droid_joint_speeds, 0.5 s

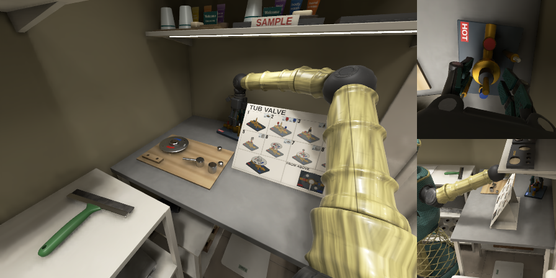R joints 136 52 28 71 123 79 -7, 803 -644 86, 0 0 -100, 13 -99 0, 63. Torso joints 463. Base. Head -30 31. Camera 129 -47 495, 74 -43 -52, -51 -86 0

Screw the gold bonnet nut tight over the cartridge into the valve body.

[-0.11, 0.09, 0.24, 0.00, -0.17, 0.09, -1.73, 0.44, 0.001, 0.000, 0.000, 0.000, 0.00, 0.00]
